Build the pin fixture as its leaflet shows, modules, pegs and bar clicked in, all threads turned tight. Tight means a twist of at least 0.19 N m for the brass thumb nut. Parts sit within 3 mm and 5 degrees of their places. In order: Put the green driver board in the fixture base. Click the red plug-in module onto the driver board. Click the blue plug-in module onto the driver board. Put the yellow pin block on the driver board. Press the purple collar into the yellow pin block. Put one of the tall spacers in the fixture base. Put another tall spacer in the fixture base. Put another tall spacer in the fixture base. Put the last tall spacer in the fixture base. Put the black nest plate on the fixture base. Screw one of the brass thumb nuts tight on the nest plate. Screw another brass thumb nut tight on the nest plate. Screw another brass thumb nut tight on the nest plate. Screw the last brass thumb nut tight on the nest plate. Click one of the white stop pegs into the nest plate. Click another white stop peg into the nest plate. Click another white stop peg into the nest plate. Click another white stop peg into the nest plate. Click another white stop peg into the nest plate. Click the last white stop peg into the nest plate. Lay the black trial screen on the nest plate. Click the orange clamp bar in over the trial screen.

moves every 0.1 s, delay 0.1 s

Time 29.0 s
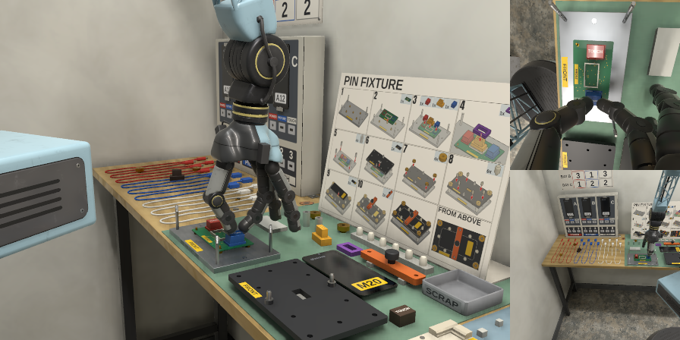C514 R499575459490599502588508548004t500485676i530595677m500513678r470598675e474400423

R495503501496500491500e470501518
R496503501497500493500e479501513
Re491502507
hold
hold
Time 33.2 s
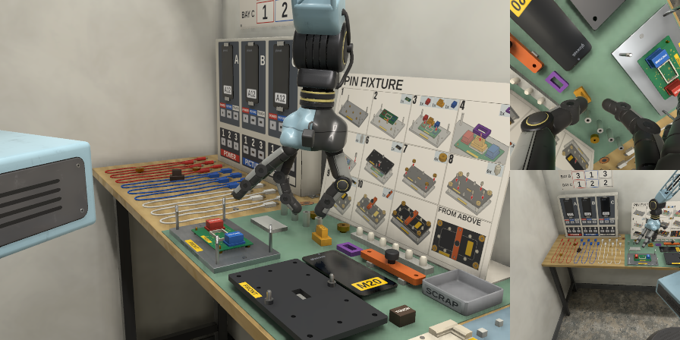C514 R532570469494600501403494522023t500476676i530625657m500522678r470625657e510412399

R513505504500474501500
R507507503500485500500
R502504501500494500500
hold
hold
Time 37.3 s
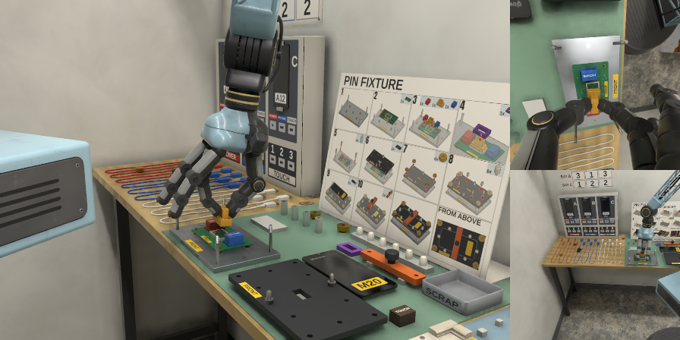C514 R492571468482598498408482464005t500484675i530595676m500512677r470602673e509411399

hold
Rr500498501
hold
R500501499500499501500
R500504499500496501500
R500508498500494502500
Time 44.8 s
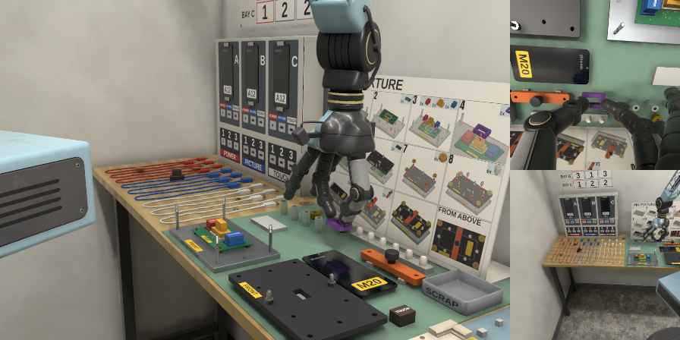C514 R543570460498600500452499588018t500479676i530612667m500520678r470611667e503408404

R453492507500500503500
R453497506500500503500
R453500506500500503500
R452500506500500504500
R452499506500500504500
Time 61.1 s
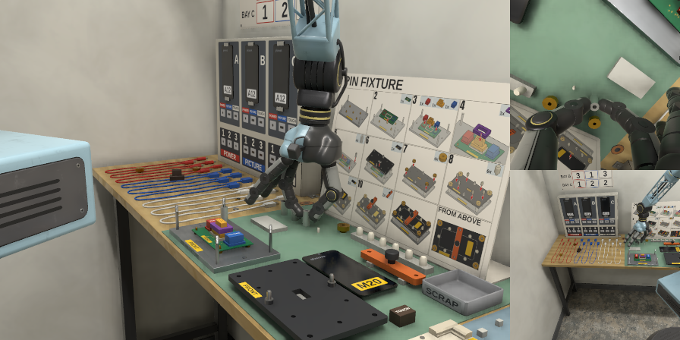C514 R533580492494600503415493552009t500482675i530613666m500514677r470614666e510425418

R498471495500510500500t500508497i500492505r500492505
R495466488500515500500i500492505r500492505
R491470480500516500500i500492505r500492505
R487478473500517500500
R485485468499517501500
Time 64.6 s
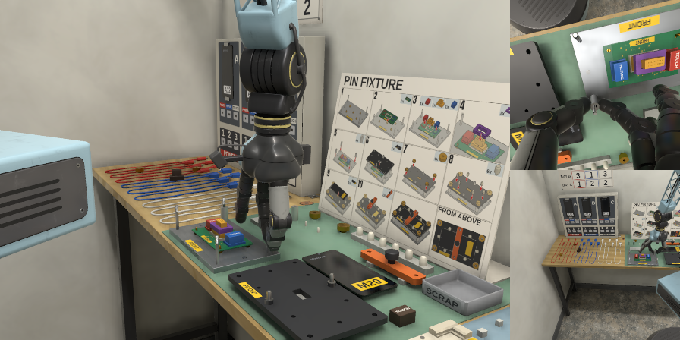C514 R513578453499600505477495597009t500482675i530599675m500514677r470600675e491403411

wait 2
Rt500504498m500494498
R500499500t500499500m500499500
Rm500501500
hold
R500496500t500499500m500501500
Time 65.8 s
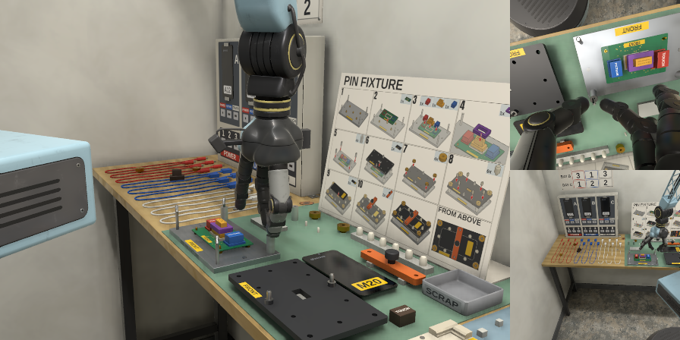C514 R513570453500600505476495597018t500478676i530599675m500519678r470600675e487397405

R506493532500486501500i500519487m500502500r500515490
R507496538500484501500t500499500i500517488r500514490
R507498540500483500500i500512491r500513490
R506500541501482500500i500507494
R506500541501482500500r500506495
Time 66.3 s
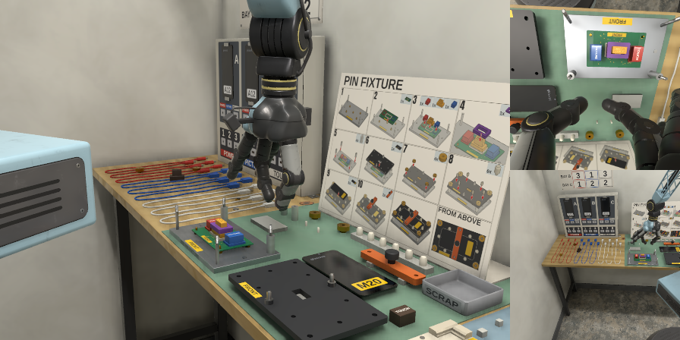C514 R516565470498600504452495588022t500476676i530621660m500522678r470618662e490400408

R507500540501483500500
R506500540500483500500i500504497
R506501540500483500500
R507502540501483500500i500503497
R506504540501483500500
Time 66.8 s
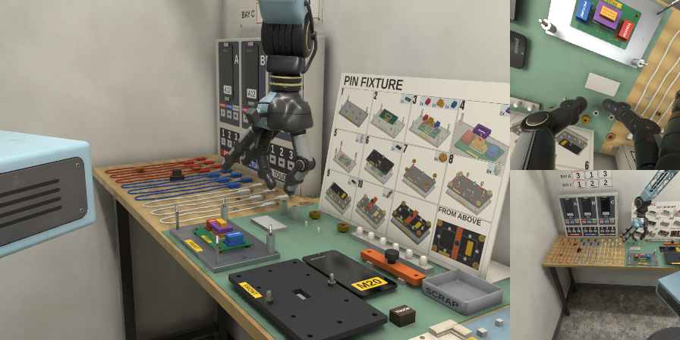C514 R519565492496600503426495567023t500476676i530624658m500522678r470624657e497410416

R506509539501483500500
R505513536501484500500
R504516522501488500500
R502515509501493500500
R501509502
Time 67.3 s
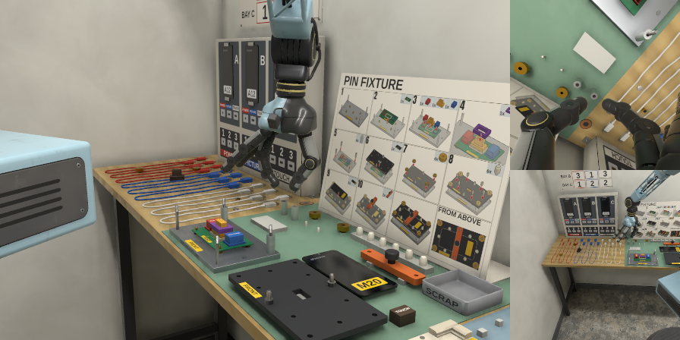C514 R522571510494600502410494543023t500476676i530625657m500522678r470624657e504424425

hold
hold
R499500499500500500500
R500502499
R500508500
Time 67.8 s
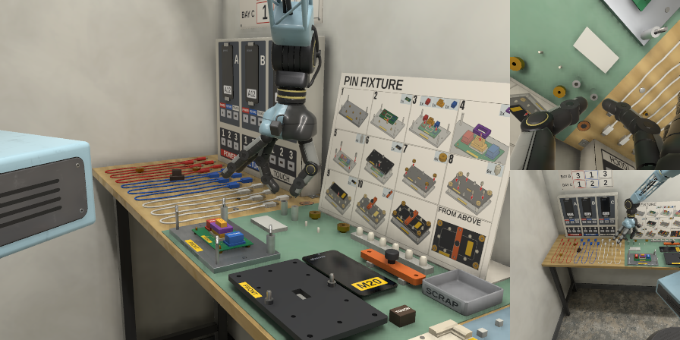C514 R523573511494600503409494541023t500476676i530625657m500522678r470624657e505426426

R500514500
R499516500
R499514500
R500510500
R500506500
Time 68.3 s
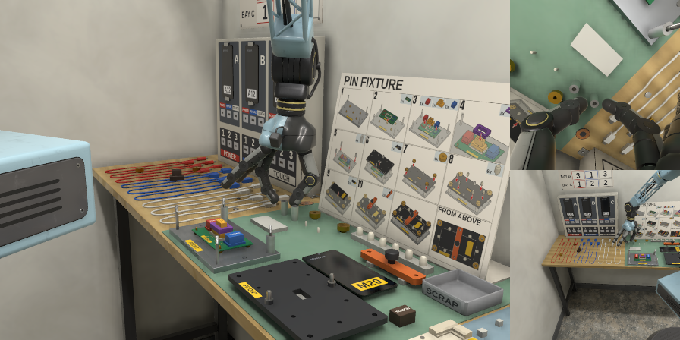C514 R522579511494600502409494541023t500476676i530625657m500522678r470624657e506430428

hold
hold
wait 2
Rt500503500m500497500
Rt500505500m500495500
hold
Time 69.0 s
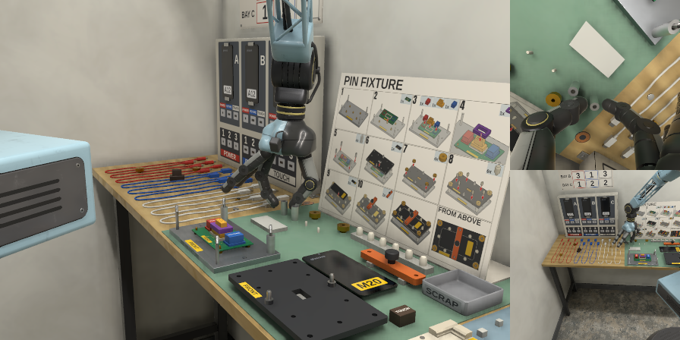C514 R522581511494600503409494541022t500476676i530625657m500521678r470624657e506431429

Rt500505500m500495500
Rt500502500m500499500
Rt500503499i500498502m500495498r500499501
Rt500506498i500493506m500490496r500494505
Rt500509496m500486494r500493506
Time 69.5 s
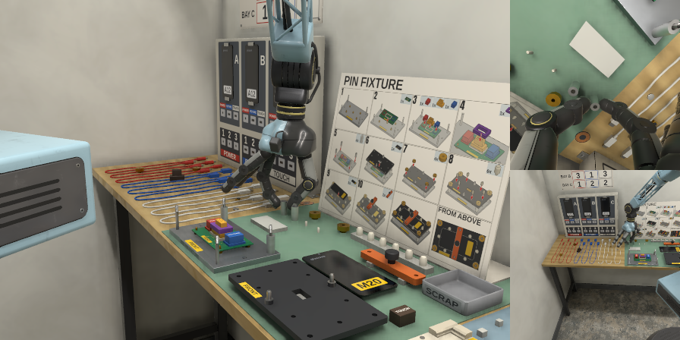C514 R522581511494600503409494541013t500481676i530625657m500517678r470624657e506431429

R500497500i500492506r500492506
R500492500t500509497i500492506r500492506
R497480498i500492506r500492506
R491465495i500492505m500487495r500492505
R480461489i500492505r500492505
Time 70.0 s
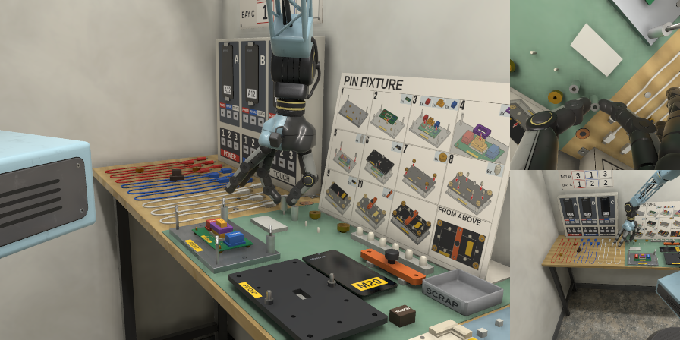C514 R522577511494600503409494540009t500482675i530613666m500515677r470613666e505428427

R468468483i500492505r500492505
R461480478i500492505r500492505
R456490476i500492505r500492504
R455496476
R454499476
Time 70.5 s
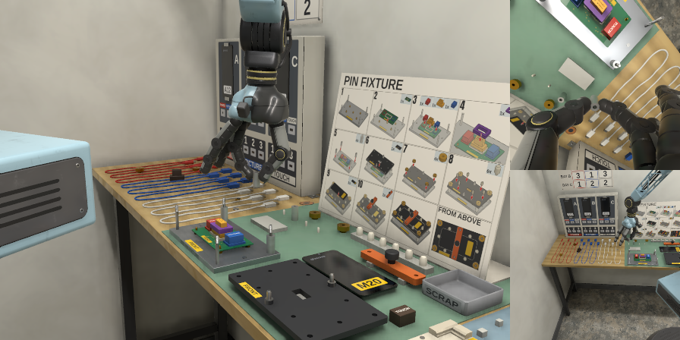C514 R505563501495600503409494541009t500482675i530601674m500515677r470601674e494411419

R454500475i500499500r500496501
R454500474
R455500475
R455499475i500498501
R464501479
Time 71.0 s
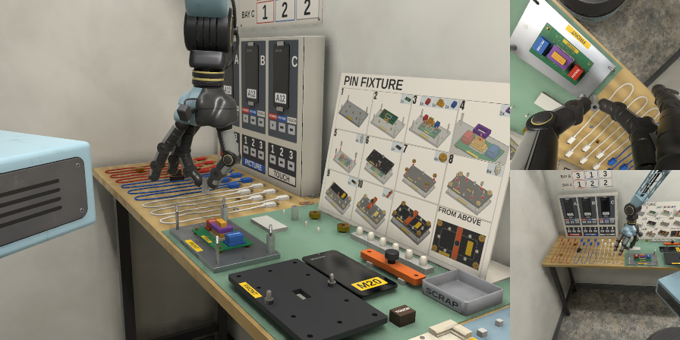C514 R480563488495600503409494541009t500482675i530598675m500515677r470594676e481401417

R479503488
R492504496
hold
hold
hold
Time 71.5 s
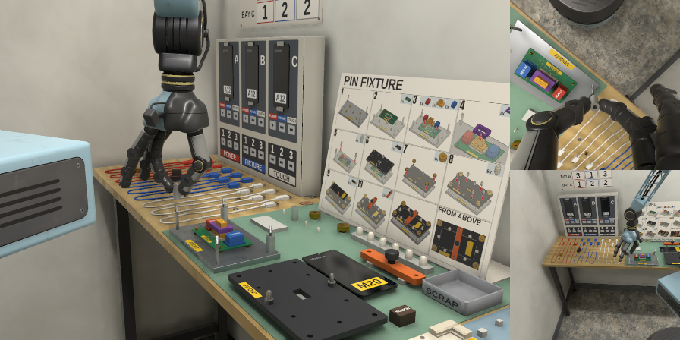C514 R469564483494600503409494541009t500482675i530596676m500515677r470594676e476398417

R500503498
R499505496500500499500
R499505497
R499504499
R500505500501500500500
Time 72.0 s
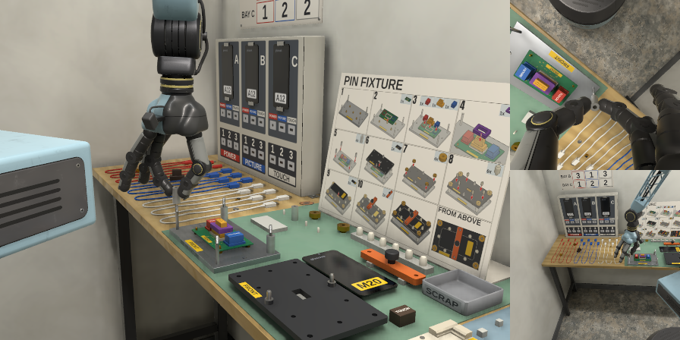C514 R469565482495600503409494541009t500482675i530596676m500515677r470594676e475398418

R500505500
R500506500
R500509500
R500513500
R500516500
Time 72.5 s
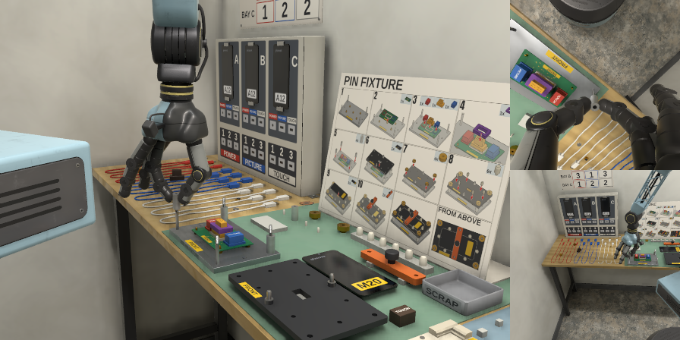C514 R469569482495600503409494541009t500482675i530596676m500515677r470594676e476400420

R500517500
R500516500m500488496
R500513499
R501509499
R500505500
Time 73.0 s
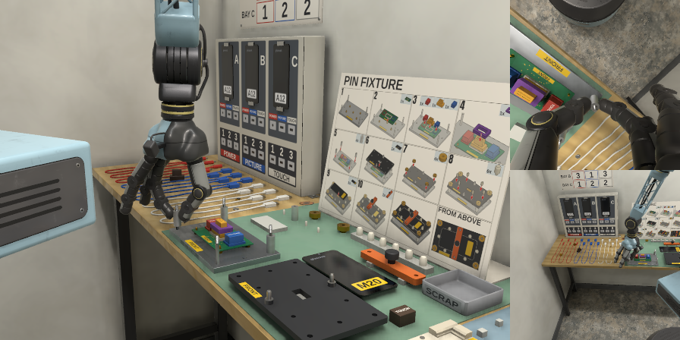C514 R469577482495600503409494541009t500483675i530596676m500515677r470594676e477405427

R499502500
R500501500
hold
hold
hold
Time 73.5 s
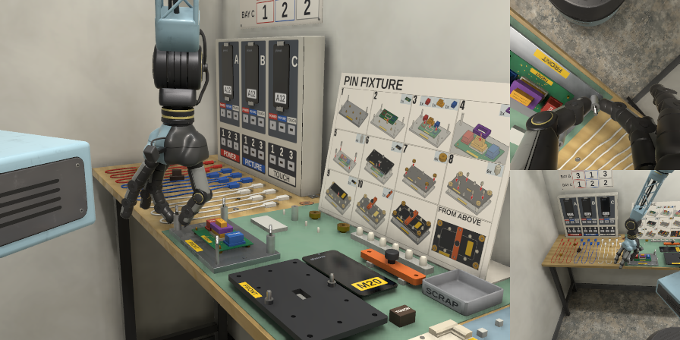C514 R469579482495600504409494540009t500483675i530596676m500515677r470594676e477406428

R500500500t500504499m500494498
Rt500501500m500499500
Rt500499500m500501500
R500499500
R500496500t500499500m500501500
R500490500t500499500i500502499m500501500r500502499
R500478500t500495500m500504500
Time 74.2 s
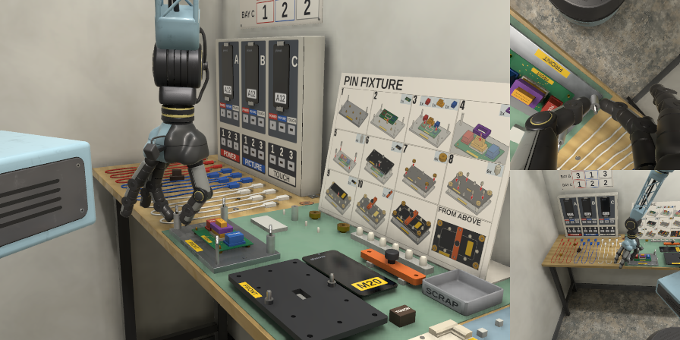C514 R469577482495600504409494540013t500481676i530596676m500517678r470594676e477405427

R502469500
R513473504i500511494r500511494
R525484509i500517490m500502500r500519490
R537493514i500520487r500518490
R545496516i500515489r500517489
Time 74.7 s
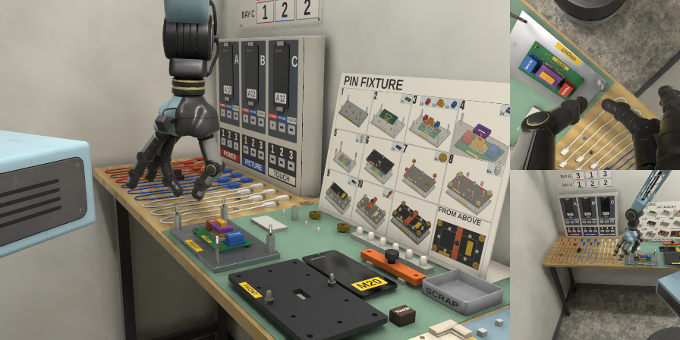C514 R476566484495600504409494540022t500476676i530609669m500521678r470609669e478400418

R548498517i500511491r500511491
R548500517i500507494r500508493
R548501516499500500500
R548500516r500503498
R547501517i500501499
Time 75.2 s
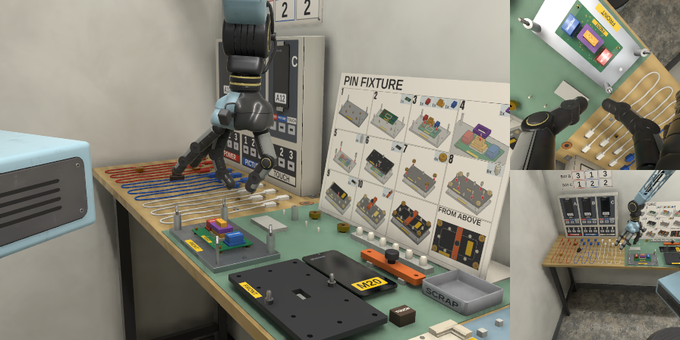C514 R502565493494600502409494540022t500476676i530623658m500522678r470623658e493407416

R547503517i500501499
R546508516
R542513515
R527517510
R512517504
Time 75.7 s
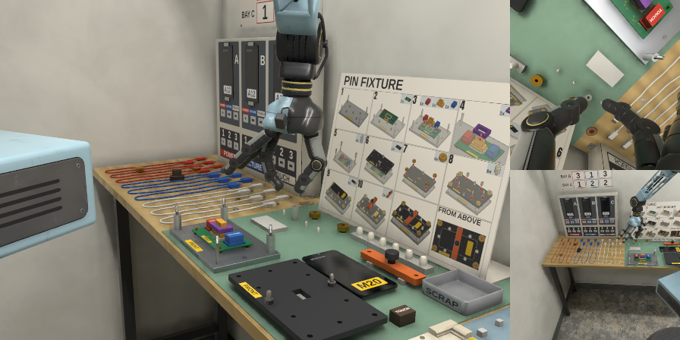C514 R526569501494600502409494540022t500476676i530624657m500522678r470625657e505420418

R503511501
hold
hold
hold
hold
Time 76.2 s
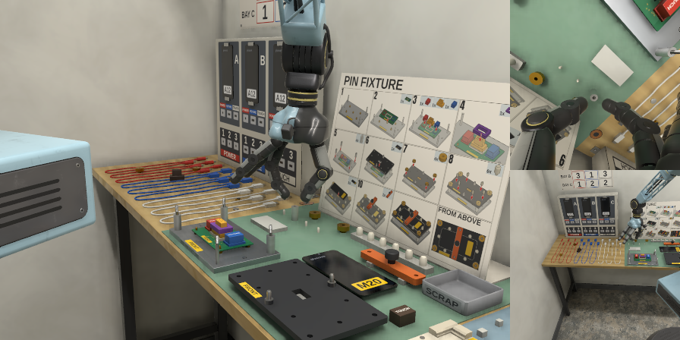C514 R527573502495600502409494540022t500476676i530624657m500522678r470624657e507424420

R500507500
R500515500
R500517500
R500514500
R500510499
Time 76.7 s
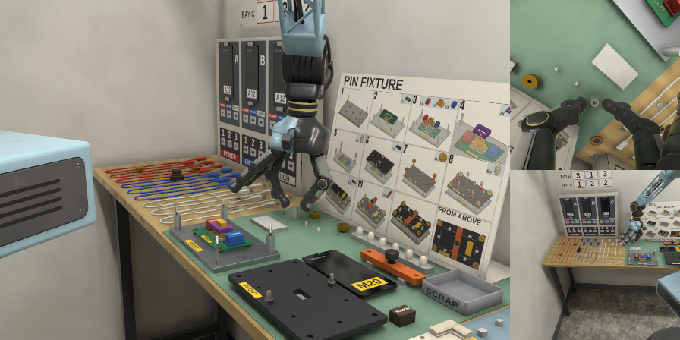C514 R528579502495600502409494540022t500476676i530624657m500522678r470624657e508426422

R500506500
hold
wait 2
Rt500503500m500497500
Rt500505500m500495500
hold
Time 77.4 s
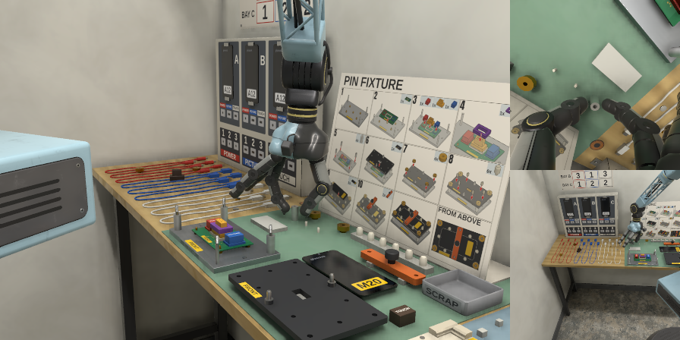C514 R528581501495600502409494540020t500477676i530624657m500520678r470624657e509428423

Rt500505500m500495500
Rt500501500m500498500
Rt500504498i500497503m500493497r500499501
R500500500500500501500t500507497i500493506m500488495r500494505
Rt500509496i500493506m500486494r500491507
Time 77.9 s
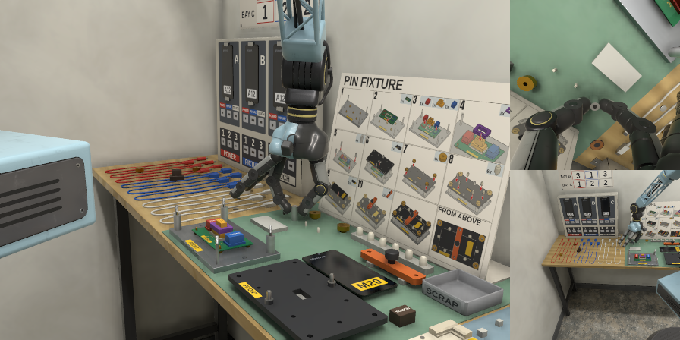C514 R527581502495600502409494540011t500481675i530623658m500516678r470624658e509428423

R500498500500500500500t500508497i500492506r500492507
R499492500t500508497i500492506r500492506
R498480497500500499500i500492506r500492506
R495465491i500492505r500492505
R489461482i500492505r500492505
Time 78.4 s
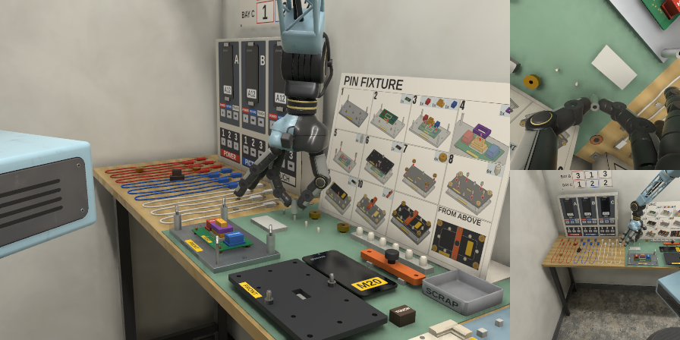C514 R527575501495600503409495540009t500482675i530611668m500515677r470611668e508425421

R483468471i500492505r500493504
R478480462i500492505r500493504
R475489458i500492504r500494503
R474495457
R474499457r500496502
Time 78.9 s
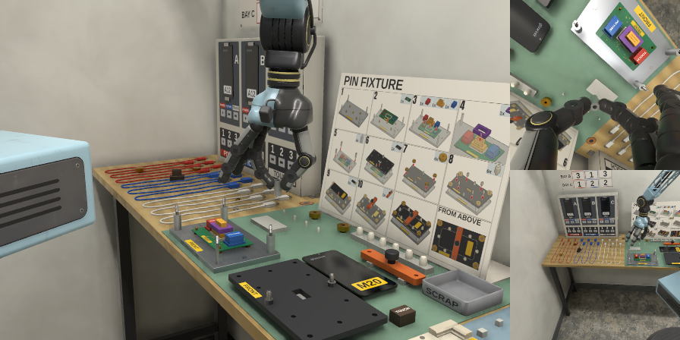C514 R518563485496600503409495540009t500482675i530600674m500515677r470601673e499408408

R474500457i500497501r500496502
R474500456
R474500456
R474500456
R474500457r500498500
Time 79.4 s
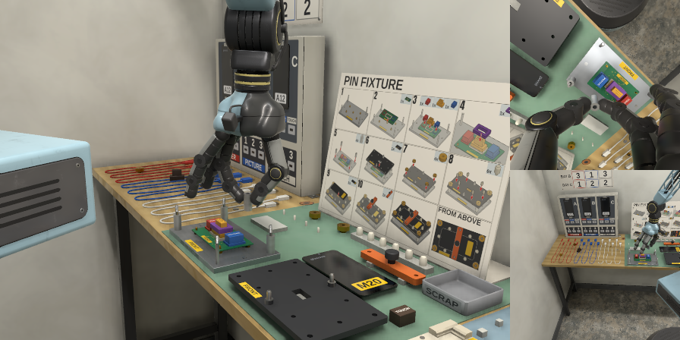C514 R503563462496600503409495540009t500482675i530595676m500515677r470597676e491396398

R474500457
R480501465
R489503480
R496504493
hold
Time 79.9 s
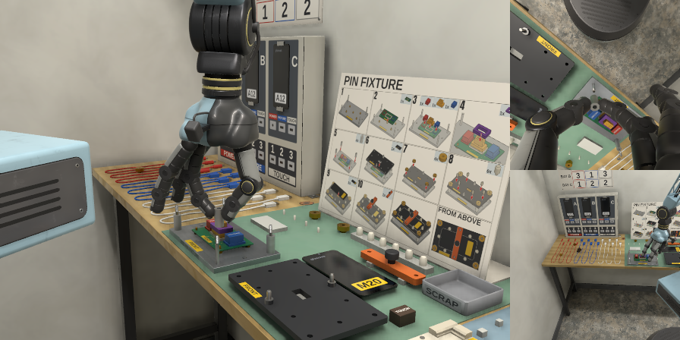C514 R492563443495600503409494540009t500482675i530595676m500515677r470594676e484390392

hold
R500500500
hold
R500502498
R499504496500500501500
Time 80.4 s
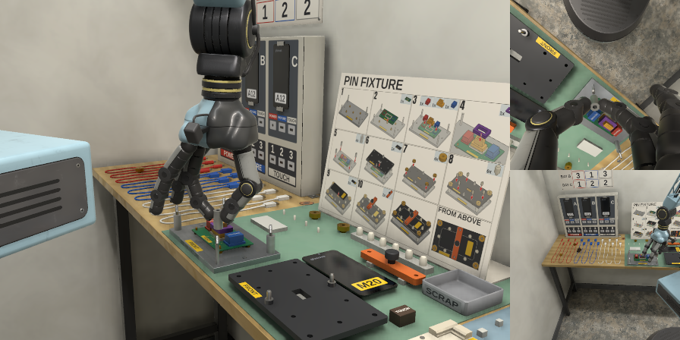C514 R491564442495600503409494540009t500482675i530595676m500515677r470595676e484390392

R498505495
R499505497
R500504500
R500504501
R500505500
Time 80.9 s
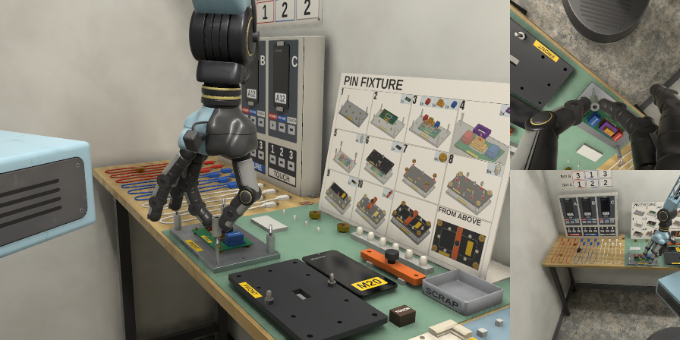C514 R491566441494600502409494540009t500482675i530595676m500515677r470595676e486391393

R500507500
R500511500
R500515500
R500517500501500500500
R500517500
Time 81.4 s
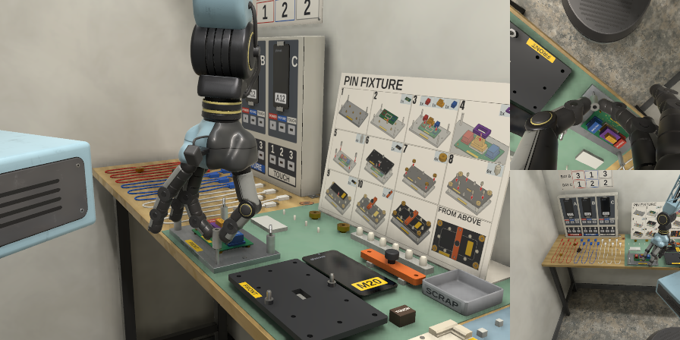C514 R491572441494600503409493540009t500482675i530595676m500515677r470595676e488394398

R500514500
R500510500
R500507500
R500504500
R500502500
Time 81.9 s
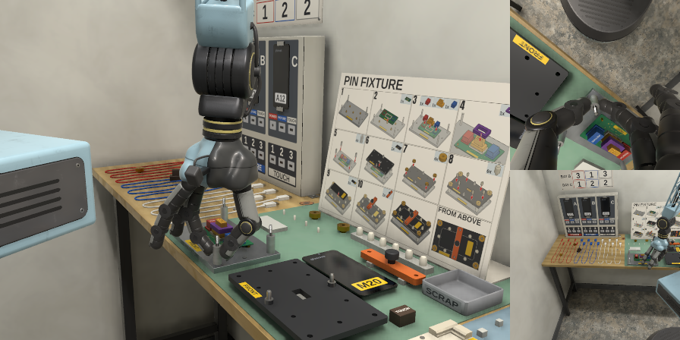C514 R491578441494600503409493540009t500482675i530595676m500515677r470595676e491399404

hold
hold
Rt500504499m500494498
R500499500t500499500m500499500
Rm500501500
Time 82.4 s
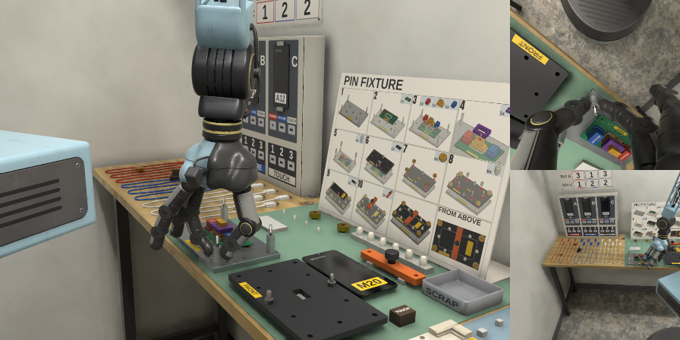C514 R491579441494600503409493540010t500482675i530595676m500515677r470595676e491399404

Rt500499500
R500496500t500499500m500501500
R500490500t500499500i500502499m500501500r500502499
R500478499t500496500m500504500
R500469499t500497500
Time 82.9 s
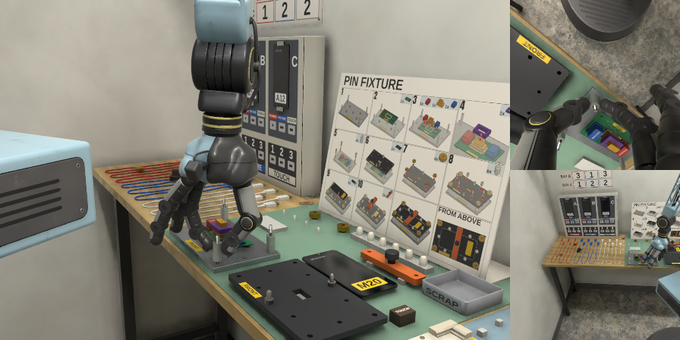C514 R491575441494600503409493540014t500480675i530596676m500517678r470595675e490398402

R500471500i500513493r500513494
R500480500t500498500i500517490m500502500r500520489
R500488501i500516490r500516490
R500492500i500514490m500501500r500515489
R500496500i500510493r500511491
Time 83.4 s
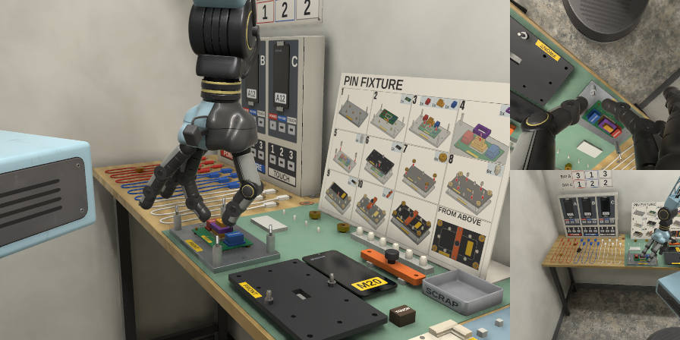C514 R491564441494600503409493540021t500477675i530611667m500521678r470612667e485390391

Ri500508494
R500500500i500506495r500505496
Rm500501500
hold
Rt500490504i500497503m500510503r500495504
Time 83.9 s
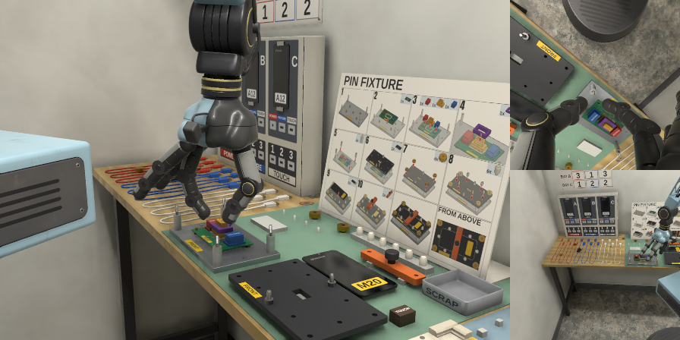C514 R491563441494600503409493540022t500476675i530624657m500522678r470625657e485390389

Rt500468508i500485512m500531507r500484512
Rt500445505i500474518m500554504r500474518
Rt500445499i500471517m500555498r500472517
Rt500457493m500536495r500480511
Rt500475492m500520494r500489505
